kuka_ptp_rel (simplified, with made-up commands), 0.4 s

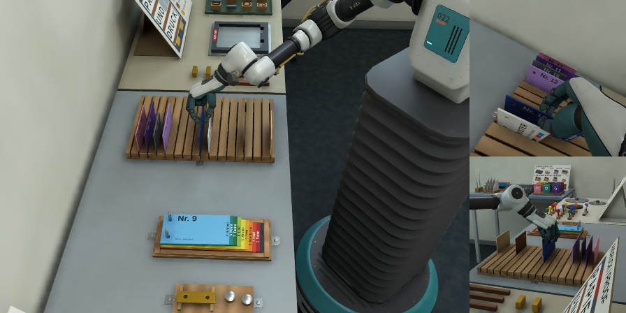R joints -13 44 102 15 -50 64, 426 -470 897, 22 16 -96, 77 -64 7, 10, tips 15 34 125, 24 59 126, 7 59 125, -10 40 66, -21 39 60. Torso joints 438. Base. Camera 976 411 1853, -41 -54 -74, -79 61 0

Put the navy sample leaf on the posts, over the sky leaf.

PTP_REL {A1 -0.01, A2 -0.05, A3 -0.06, A4 -0.03, A5 0.07, A6 -0.03}
GRIP(0.0)
SET_thumb({thumb_x -0.2, thumb_y 6.0, thumb_z 0.0})
SET_index({index_x 0.0, index_y -5.5, index_z 0.5})
SET_middle({middle_x 0.0, middle_y -4.5, middle_z 0.1})
